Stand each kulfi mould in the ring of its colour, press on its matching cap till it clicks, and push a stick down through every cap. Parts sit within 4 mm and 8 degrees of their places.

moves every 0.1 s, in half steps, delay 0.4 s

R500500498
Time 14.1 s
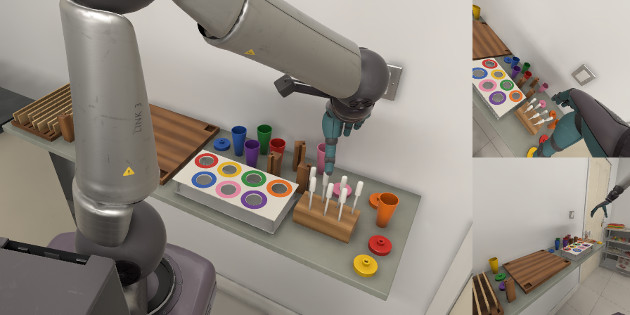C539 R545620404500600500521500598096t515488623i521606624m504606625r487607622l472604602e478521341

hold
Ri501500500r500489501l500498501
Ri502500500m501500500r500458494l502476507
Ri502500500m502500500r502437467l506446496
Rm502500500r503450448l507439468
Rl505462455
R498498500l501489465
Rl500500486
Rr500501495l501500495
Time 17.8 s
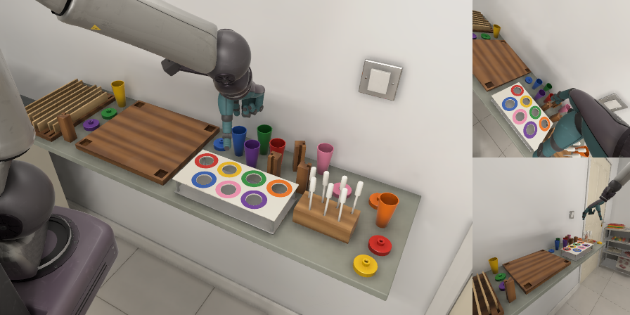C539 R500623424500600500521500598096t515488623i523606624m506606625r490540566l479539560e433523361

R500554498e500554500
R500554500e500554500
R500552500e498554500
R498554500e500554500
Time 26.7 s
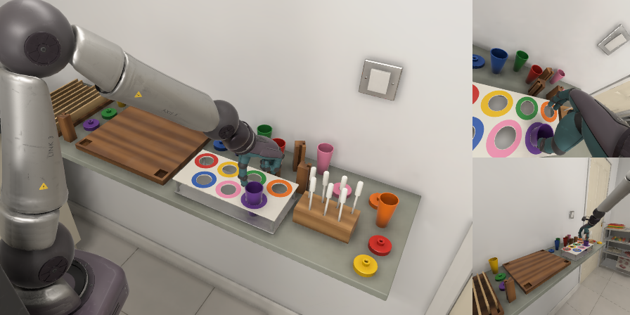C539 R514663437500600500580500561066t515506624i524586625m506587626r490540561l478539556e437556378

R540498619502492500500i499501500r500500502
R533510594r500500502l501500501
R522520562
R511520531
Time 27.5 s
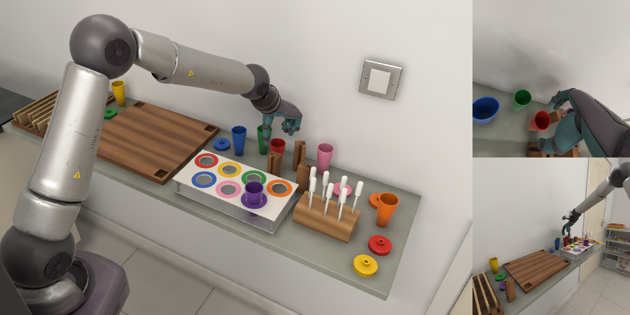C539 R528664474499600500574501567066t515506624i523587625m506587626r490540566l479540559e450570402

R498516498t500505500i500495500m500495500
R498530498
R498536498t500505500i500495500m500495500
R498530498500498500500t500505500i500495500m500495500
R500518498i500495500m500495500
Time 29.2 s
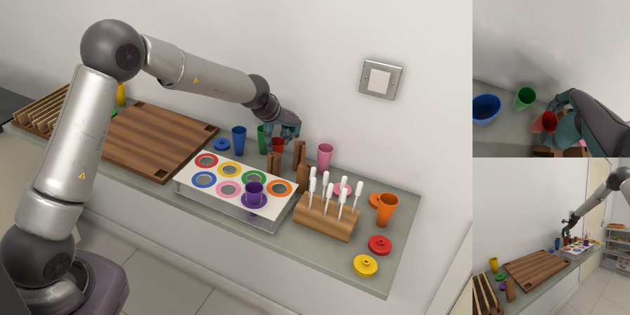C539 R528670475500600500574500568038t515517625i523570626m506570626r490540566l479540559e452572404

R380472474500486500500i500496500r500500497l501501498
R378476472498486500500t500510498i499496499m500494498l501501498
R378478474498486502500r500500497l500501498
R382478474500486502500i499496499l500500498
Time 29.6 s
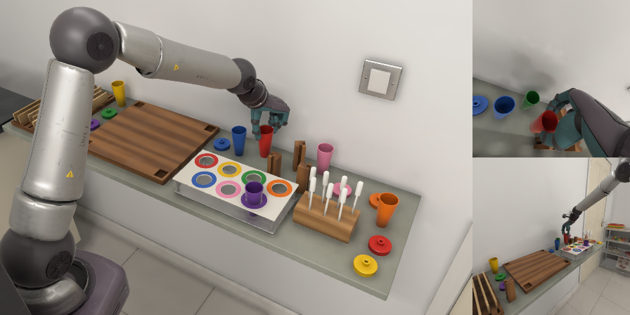C539 R517659473500600500571500570036t515518625i524570625m507570625r490540563l479540557e443565397

R392482475500488502500r500501497l500500498
R418498480500492500500
R445514486t501510499r500501498l500501498
R471516493
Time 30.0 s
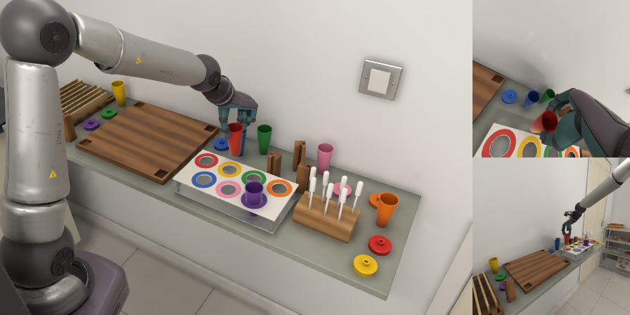C539 R497654469500600500566500576036t515519624i524570625m507569625r490540560l479541555e431558388

R488510497
Rr499501499
R500500496
hold
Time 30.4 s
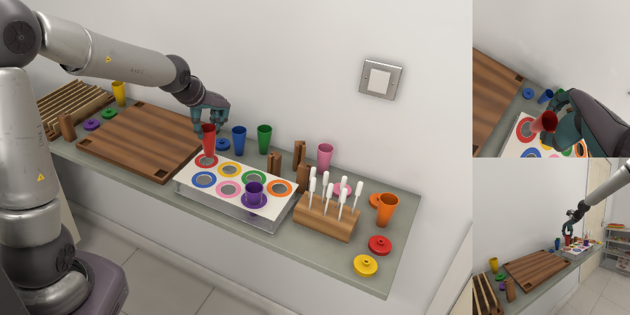C539 R482654465500600500561500579036t515519624i523570625m507569625r490541557l479541552e425555380

hold
R502520498500500502500
R504542500500500504500
R504564500
R502570500
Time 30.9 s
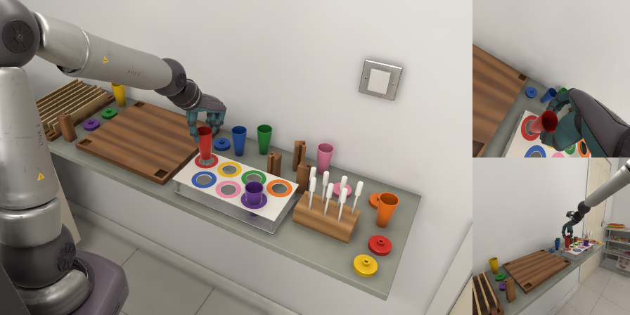C539 R480655465500600500561500579036t515519625i523570625m507569625r490542556l478542551e424555380

R500562496
R498546496
R498526496
hold
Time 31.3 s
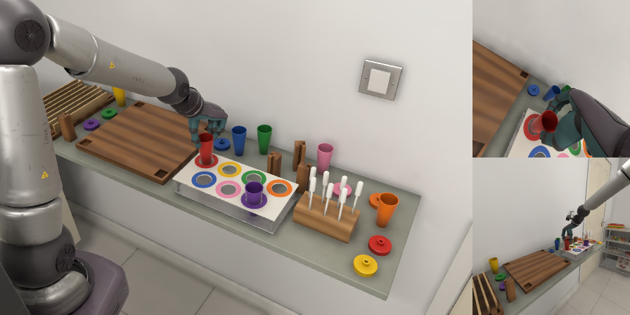C539 R481662465498600499561501579036t515519625i523570625m507569625r490542556l478542551e426556384

R500504498
hold
hold
hold
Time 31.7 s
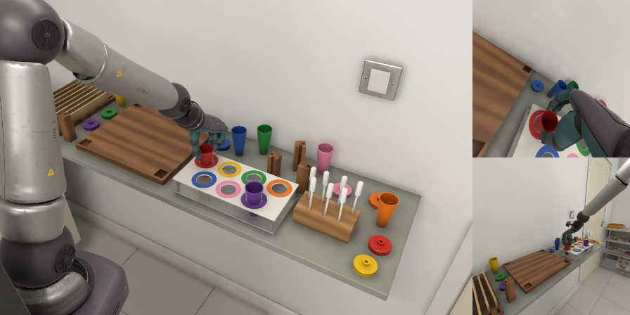C539 R480669465498600500561501579036t515519625i523570625m507569625r490542556l478542551e429558389

R500498498t500505499i500498499m500497499
R500496498t499500500i500499500m500499500
Rt500498500i500502500m500502500
R500494498t500496500i500505500m500504500
R502480498t500491500i500513500m500513500r500499502l500499501
R506464505t500487500i500516500m500517500r501497503l500498504
R525458527t500492500m500513500r500499506l500499503
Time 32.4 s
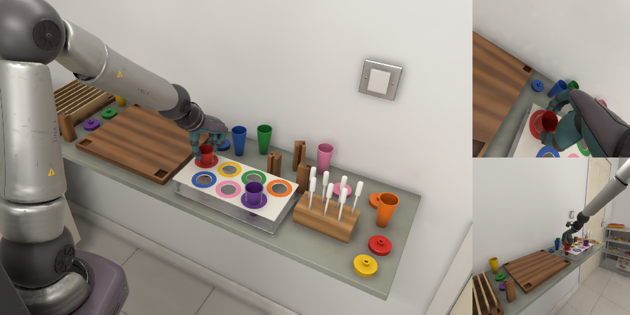C539 R480670465498600500561501579037t515518624i524570625m507569625r490542556l478542551e429558389

R547464551500498500500t500497500i500505500r500500504l501499506
R567476575r500499503
R578486586500498498500t500501500r500500502l501499504
R580492588r500500502
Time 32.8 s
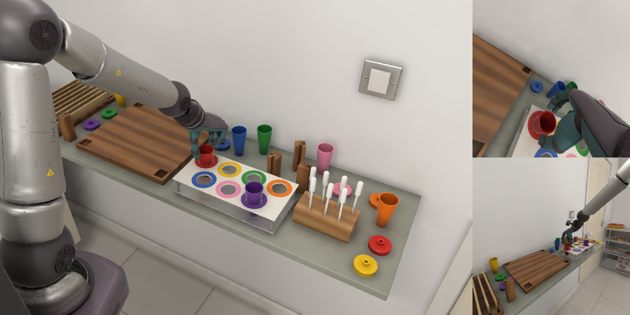C539 R481667466498600500561501579058t515509625i524582625m507582626r490541558l478540553e428558387

R576496584r500500502
R560508564502498498500r500500502
R538520542m499500500
R520520518
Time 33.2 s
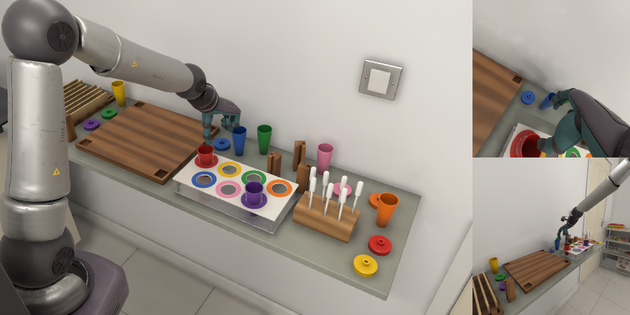C539 R490663476498600499561502579067t515506625i524587625m507588626r490539563l479539559e433561394

R507510507
hold
hold
hold
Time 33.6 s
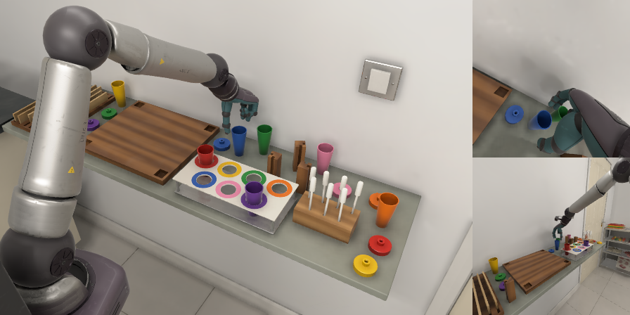C539 R501664488499600499560501580066t515506625i524587625m507588626r490540565l479539559e441568403

R500514498500502498500t500504500i500495500m500495500
R500530498
R498536500t500504500i500495500m500495500
R498532500t500504500i500495500m500495500
Rt500504500i500495500m500495500
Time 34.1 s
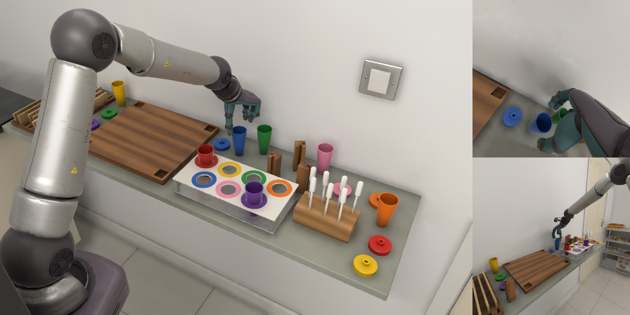C539 R502665489500600500560500580066t515506625i524587625m506588626r490540565l479539559e442569404

R500508498t500504500i500495500m500495500
Rt500504500i500495500m500494500
Rt500504500i500495500m500494500
Rt500504500i500495500m500494500
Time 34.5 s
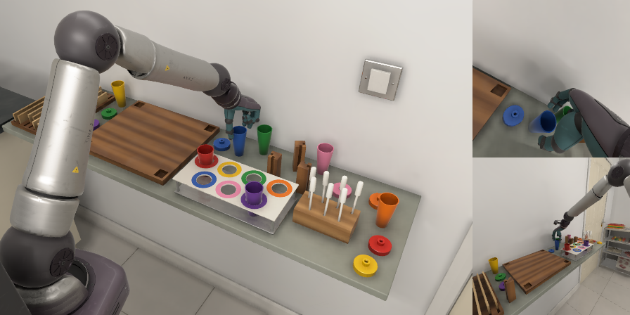C539 R502670490500600500561500580056t515511625i524581625m506582626r490540565l479539559e442570407

R498496498t500504500i500495500m500494500
R498478498t500505500i500495500m501494500
R498456496t500500499i500498500m501494500
R497426492t500504499m500498499
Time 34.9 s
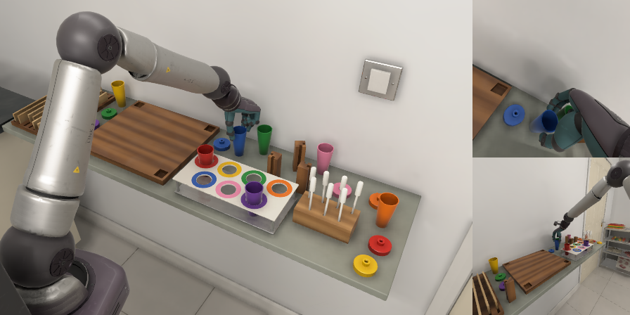C539 R502671490500600500561500580044t515516625i524574625m506574626r490540565l479539559e443571407

R494404483t501510498i500497499m499498498r500501498l500500498e470466463
R481396464t501512499m499498498r500500497e459456446
R470400441i499495499m500496499r500500497l501500497e455450429
R458422415t500509499m500495499r500500497e452448413
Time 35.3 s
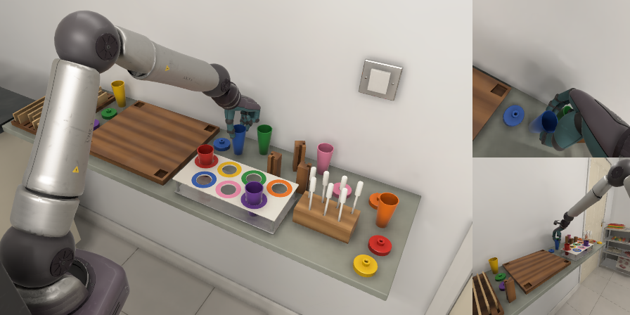C539 R502669490500600500561500580038t515517625i524570626m507569626r490540565l479539559e442570406

R450444399r500500497l501501497e452452401
R445464388r500500497e452458397
R443476386
R441486384r500501497l500500498
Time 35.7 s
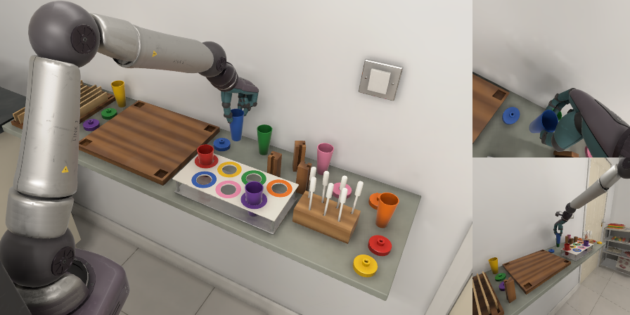C539 R499653485501600500561499580036t515519624i524571625m506570625r490540563l479539557e436563398

R443496384
R448520396
R456544415r499501498l500501498
R472558443
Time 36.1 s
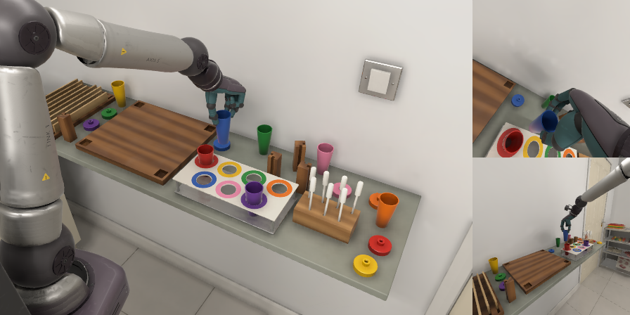C539 R492646470501600500561499580036t515519624i523570625m506569626r490540560l479540554e428555380

R485556468
R495540487r500502499l500501499
hold
hold
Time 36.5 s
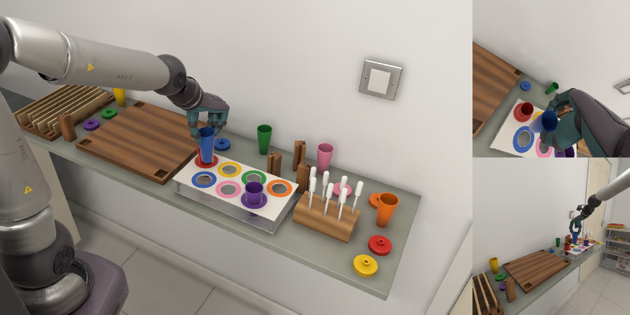C539 R482647450501600500561499580036t515519624i523570625m506569626r490541557l479540552e422552365

hold
hold
R502520498502500500500
R502540498
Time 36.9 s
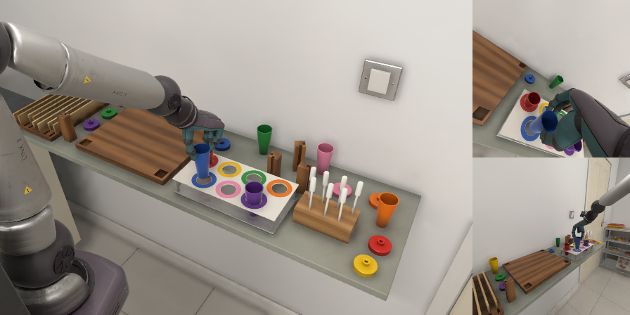C539 R480655447501600500560500580036t515519624i523570625m506569626r490543556l478542551e422552365

R502562498502500500500
R502568500502500500500
R502562498
R500546496
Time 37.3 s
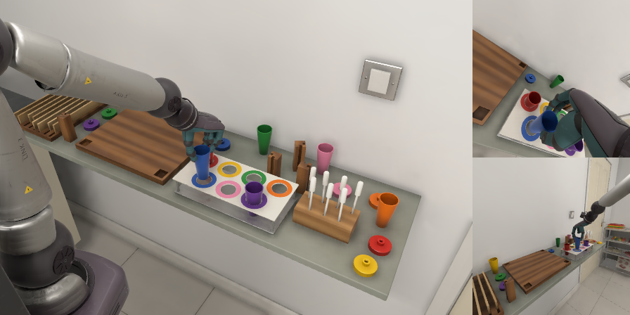C539 R480657447500600500560499580036t515519624i523570625m506569626r490543555l478542551e422552366

R500526496
hold
hold
hold
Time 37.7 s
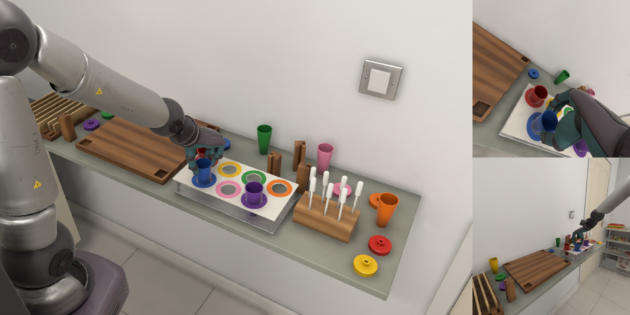C539 R480667447500600501561499580036t515519624i523570625m506569626r490543555l478542551e427553373

hold
Rt500504499i500497499m500497499
R500496500t500501500i500499500m500499500
Rt500498500i500502500m500502500
R500494500t500496500i500505500m500505500
R500478500t500491500i500513500m500514500r500499502l500499501
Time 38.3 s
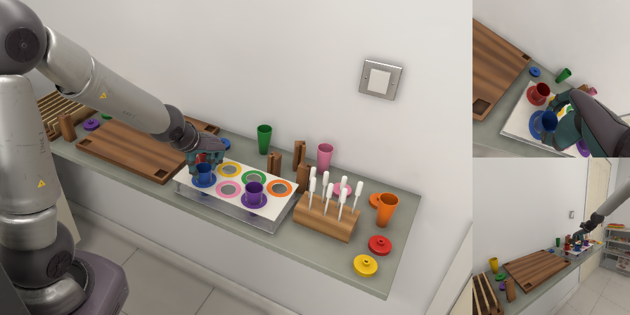C539 R480670447500600501561499580036t515519624i523570625m506569626r490543555l478542551e429554374

R506462505502502500500t500487500i500516500m500517500r500498506l501498505
R527458527504514500500t500492500i500511500m500512500r500499504l500499504
R549466551506528501500r500497504l501498504
R565480569508538501500r500499505l500499504
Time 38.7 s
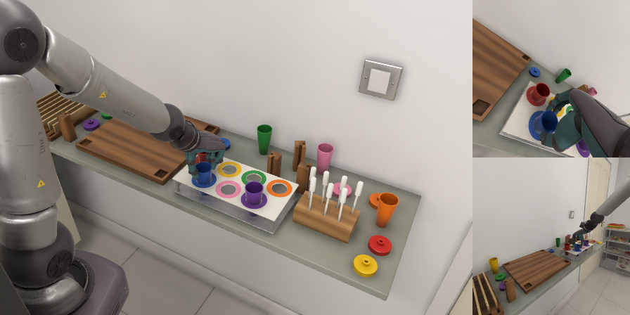C539 R480669447500600501561499580039t515517624i524572625m506571626r490543555l478542551e429554374

R567488573508544499500l501499504
R563494569508546499500r500501503
R560494564510546499500r500500502
R556494560510546499500
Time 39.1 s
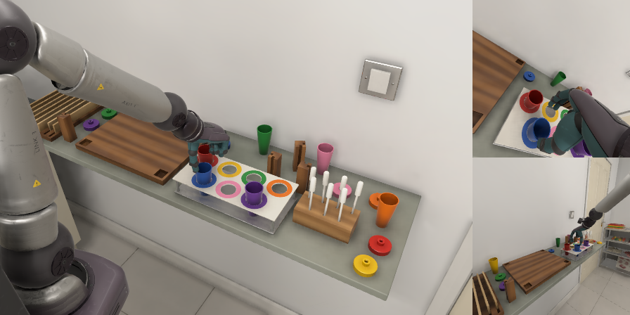C539 R484664450500600503566498575066t515506624i524587625m506587626r490541561l478540555e426554376

R555494558510546499500l500500501
R554494560510546499500
R554496560510546497500
R558496562510546499500
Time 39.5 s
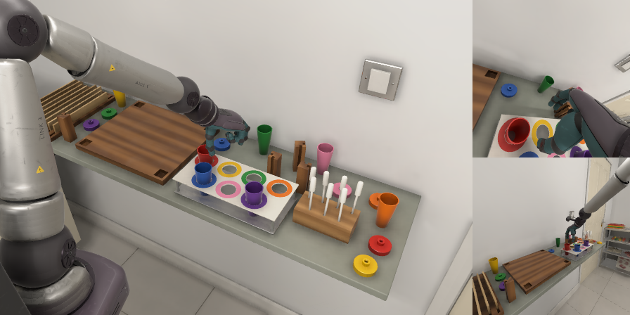C539 R493662461501600507581496559067t515506624i524587625m506587626r490540565l479539559e421559393

R560496564510546499500
R565496569510546499500
R565498571510542499500
R554512560508532499500
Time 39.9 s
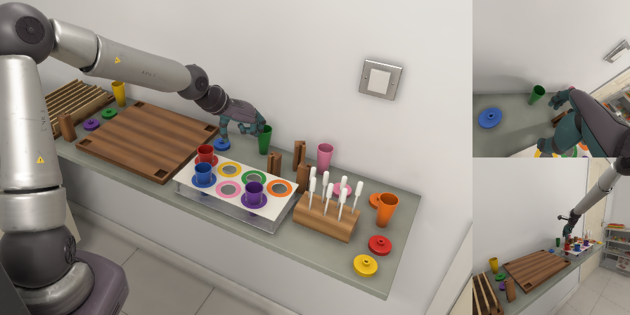C539 R504662473504599512595492532067t515506624i524587625m506587626r490540566l479539560e415569409

R540522542504520498500
R522522522502512500500
hold
hold
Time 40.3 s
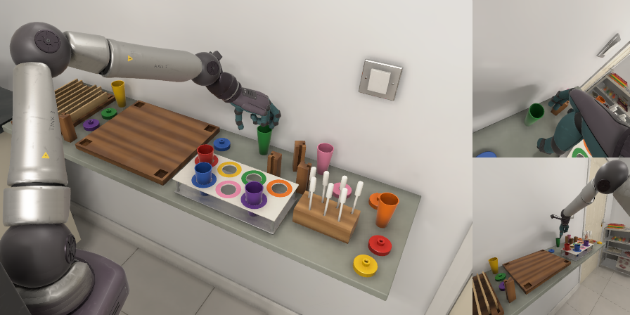C539 R515661485508598516599491505067t515506624i524587625m506587626r490540566l479539560e415583425

hold
hold
R500520496t500505500i500495500m500495500
R500538496e497522514
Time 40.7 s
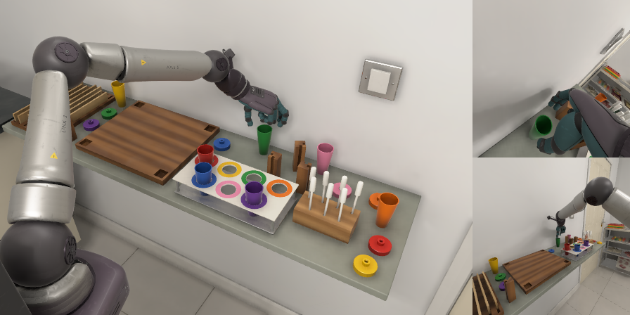C539 R520664490510598517600491496067t515506624i524587625m506587626r490540566l479539560e418591431

R500546496500498500500t500505500m500495500
R500538498t500504500i500495500m500495500
R500524498t500504500i500495500m500494500
Rt500504500i500495500m500494500
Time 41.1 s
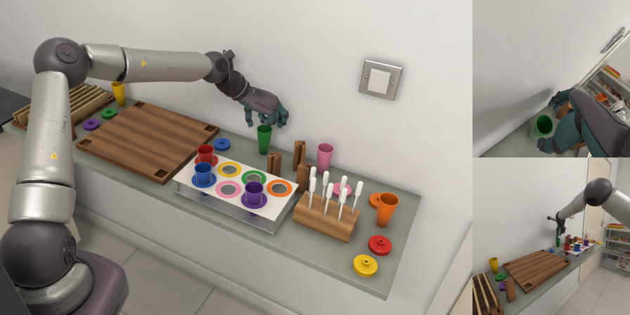C539 R520666491510598517599491495062t515508624i524584625m506585626r490540566l479539560e418592431

Rt500504500i500495500m500494499
Rt500504500i500495500m500494500
Rt500504500i500495500m500494500
R500494498t500504500i500495500m500495500
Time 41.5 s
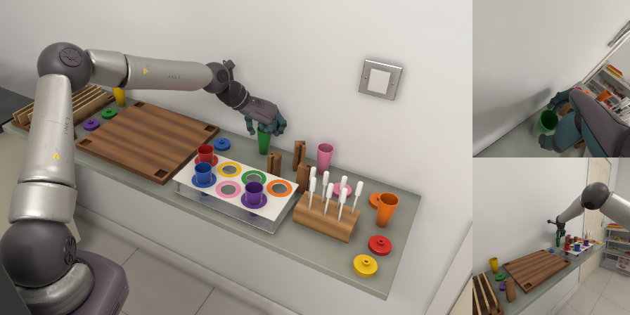C539 R520672490509598517600491496050t515513624i524578626m506578626r490540566l479539560e417595433

R500478496t500504500i500495500m500494500
R499456490t500499500i500494500m500494500
R491434465502494498500t500504499i500498499m500499499
R484426436500488500500t501510498i500498499m500499498r500501498l500501498
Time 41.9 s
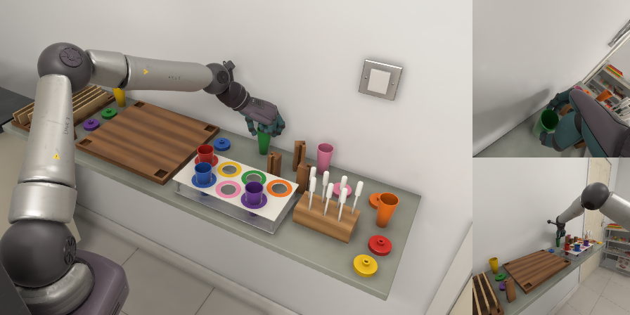C539 R520672490509598517600491496039t515518624i524572626m506571626r490540566l479539560e418595433

R478436403500478500500t501513498m500499498r500500497l501500497
R474454383500472500500i499496499m500496499r500500497l501501497
R473470371500466500500t500508499i499495499r500500497l501501497
R473476367500466500500m500495499r500500497
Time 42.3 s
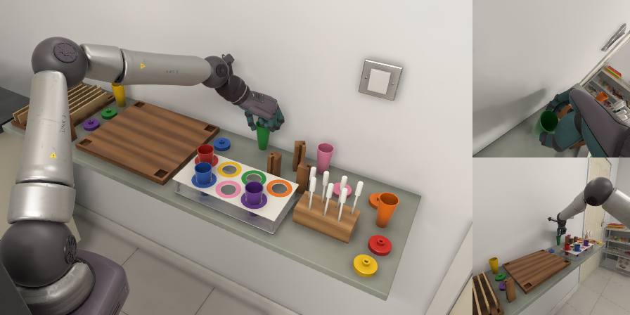C539 R519665488510598518600491498037t515517624i524569625m506568626r490540566l479539560e417591431

R479474367500468500500r500500497l500500498
R484474376500472500500r500500497l500500498
R490490402500480500500
R495506433500486500500t501509499r500501497l500501498
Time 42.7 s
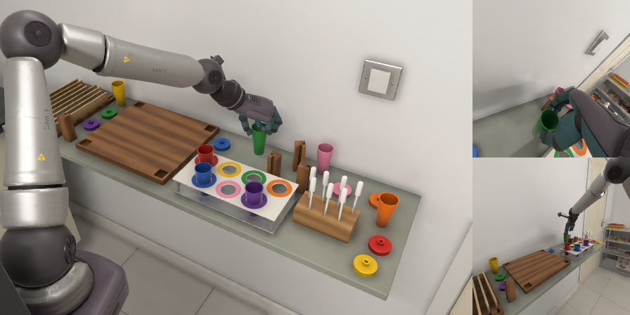C539 R516658472507598519599490511035t515520624i524571625m506569625r490540563l479540556e416573415

R498514464
hold
R499502494r499501499l500501499
hold
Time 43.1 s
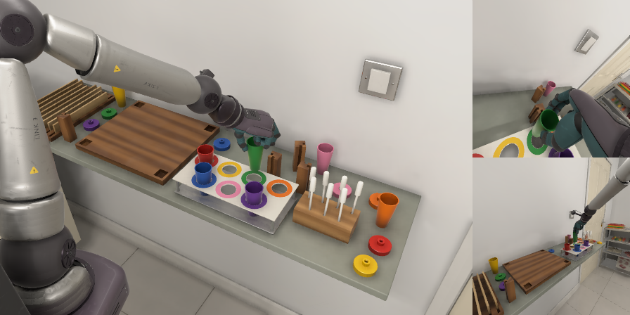C539 R512654450504598520595490528035t515519624i524570625m506568625r490540559l479540553e422559392

hold
Rr500501499l500500499
R500510498498500502500
R500532498498500504500
R500552498
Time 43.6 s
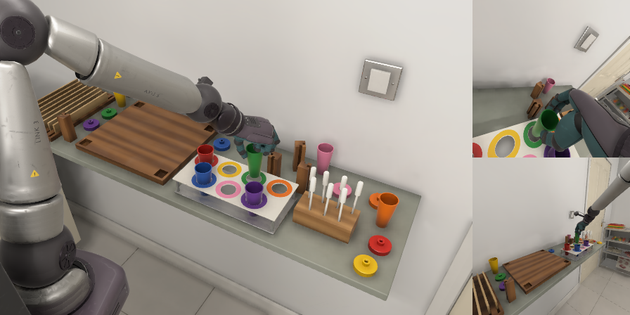C539 R512656447504598520595490530035t515519624i524570625m506568625r490542557l478542552e424557388

R500568498500500504500
R500566498
R500554498
R498536496
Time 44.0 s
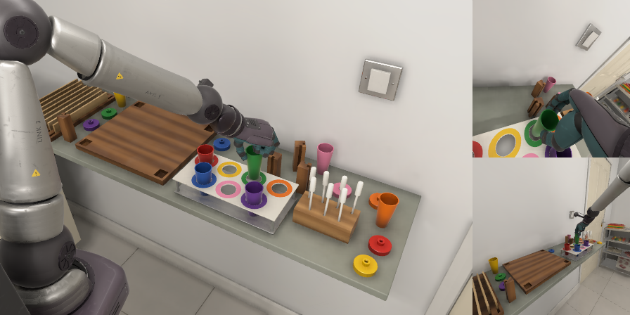C539 R512659447502598519595492531035t515519624i524570625m506568625r490543556l478542551e425557389

hold
hold
hold
hold
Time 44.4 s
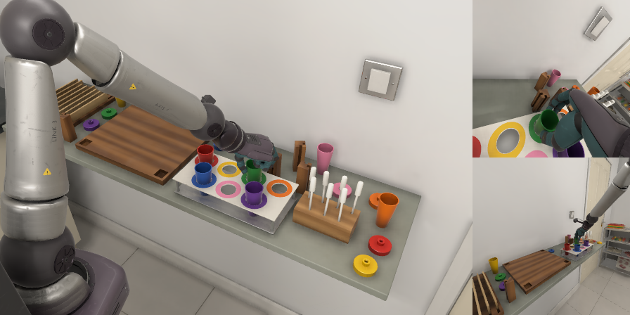C539 R512668447501598519595493531035t515519624i524570625m506568625r490543556l478542551e431560393

R500498500t500504500i500498500m500498500
Rt499500500i500499500m500499500
Rt500498500i500502500m500502500
R500494498t500496500i500504500m500504500
R500476498t500491500i500512500m500514500r500499502l500499501
R504452496t500488500i500515500m500517500r500497503l501497503
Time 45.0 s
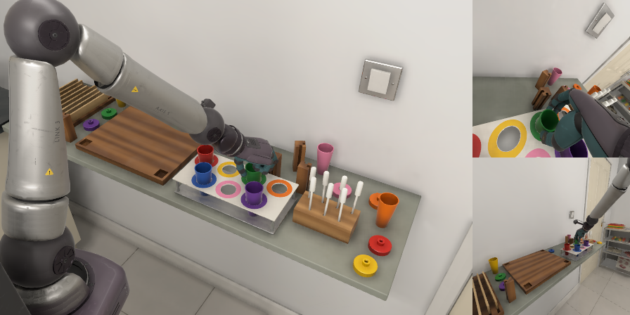C539 R512671447501598519595493531036t515519625i524571625m506569626r490543556l478542551e432560393

R517422492498500500500t500492500r500498506l501498505
R538404486r500499504
R571408475496500500500r500500503
R600428466494500501500r500500502l500500502
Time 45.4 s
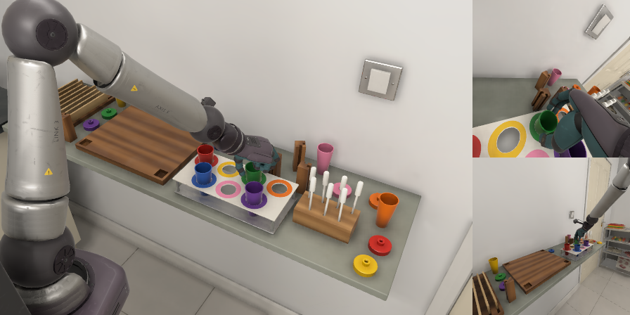C539 R512669447501598519595493531052t515512625i524579626m506578626r490542557l478541551e432560393

R623454458492498501500r500500502
R631474455490498501500r500500502l500500502
R635484453490498499500r500500502
R635490453490498499500r500500502l501500502
